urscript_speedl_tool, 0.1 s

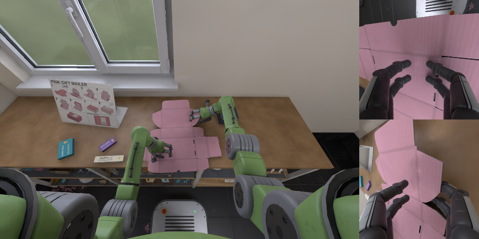R 99 747 542, -61 77 18, 79 58 19, 44, tips 18 -30 147, 18 30 147, -18 30 147, -18 -30 146. L -83 786 312, 40 92 1, -92 40 -1, 30, tips 19 22 146, 18 -25 147, -18 -25 147, -18 23 146. Base. Head 0 54. Camera 1612, 0 81 58, 100 0 0

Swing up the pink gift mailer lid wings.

speedl(in_tool([-0.017, -0.051, -0.071, 0.03, -0.05, -1.11]), a=5) # right
rq_move(168) # right
set_thumb([0.000, 0.000, 0.000]) # right
set_index([0.000, 0.000, 0.000]) # right
set_middle([0.000, 0.000, 0.000]) # right
set_ring([0.000, 0.000, 0.000]) # right
speedl(in_tool([0.000, 0.000, 0.000, 0.00, 0.00, 0.00]), a=5) # left
rq_move(168) # left
set_thumb([0.000, 0.014, 0.003]) # left
set_index([0.000, 0.000, 0.000]) # left
set_middle([0.000, 0.000, 0.000]) # left
set_ring([0.000, 0.011, 0.005]) # left
set_base([0.000, 0.000, 0.00])
set_head([0.00, 0.00])
